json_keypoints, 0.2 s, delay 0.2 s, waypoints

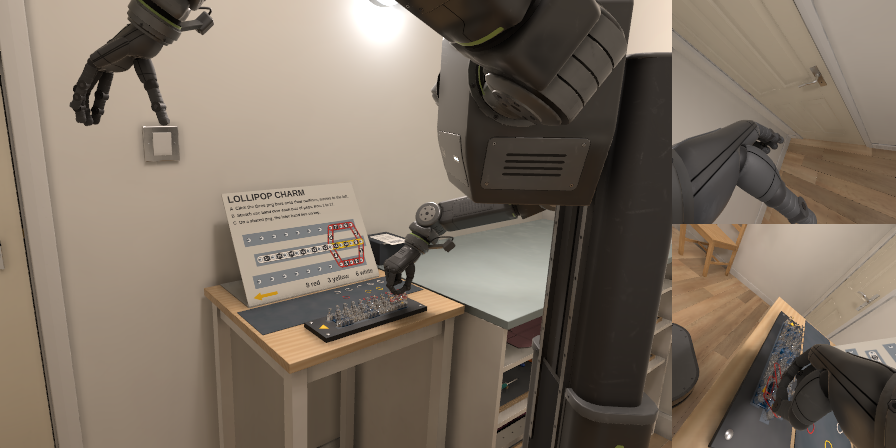R 162 -378 44, 0 0 -100, 87 49 0, 0, tips 15 35 92, 17 44 93, 6 38 53, -8 36 47, -18 35 43. L 569 71 461, 0 0 -100, -100 0 0, 81, tips 13 10 103, 18 -89 104, 3 -89 105, -11 -90 102, -24 -88 86. Base. Camera 238 682 466, 7 -97 -23, -100 -8 1
{"right": {"points": [162.3, -378.4, 164.0, 153.7, -383.4, 44.0, 171.1, -373.5, 44.0], "thumb": [15.0, 35.4, 91.8], "index": [16.6, 44.1, 92.9], "middle": [5.8, 38.1, 53.0], "ring": [-8.4, 35.9, 47.2], "little": [-18.3, 35.3, 42.8]}, "left": {"points": [568.8, 70.7, 580.5, 518.3, 70.9, 460.6, 618.9, 70.9, 460.4], "thumb": [12.6, 10.3, 103.3], "index": [17.7, -89.0, 104.3], "middle": [3.3, -89.5, 105.3], "ring": [-10.5, -90.1, 102.1], "little": [-23.6, -87.9, 85.7]}, "base": [0.0, 0.0, 0.000]}

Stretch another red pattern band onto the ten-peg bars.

{"right": {"points": [160.4, -372.6, 158.5, 151.0, -376.1, 38.5, 169.7, -369.2, 38.5], "thumb": [15.5, 40.4, 88.7], "index": [16.5, 39.1, 89.8], "middle": [5.8, 37.0, 55.2], "ring": [-8.4, 34.9, 49.3], "little": [-18.3, 34.2, 44.9]}, "left": {"points": [568.4, 70.6, 580.7, 518.0, 70.7, 460.7, 618.6, 70.7, 460.7]}, "base": [0.3, -0.4, 0.001]}
